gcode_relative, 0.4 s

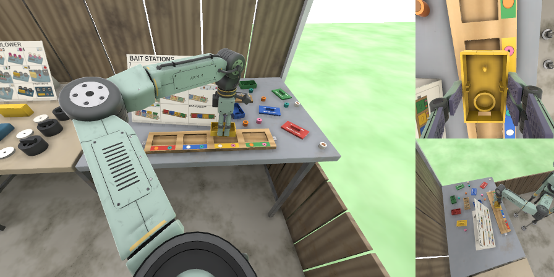R 712 -162 84, 0 1 -100, -98 21 0, 57. Base. Camera 235 -15 523, 69 -12 -72, -17 -98 0

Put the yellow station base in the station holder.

G91 G1 X-1.4 Y-9.1 Z-21.3 A-0.3 B0.0 C3.4 S52.6
